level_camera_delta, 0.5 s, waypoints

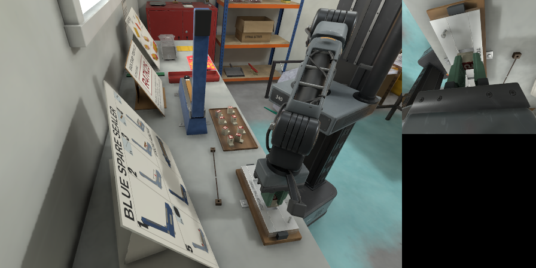R 184 439 338, 0 100 -1, -99 0 -16, 18. Base. Camera 511, 2 61 79, 100 -3 0

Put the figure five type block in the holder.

R498502502500500500482
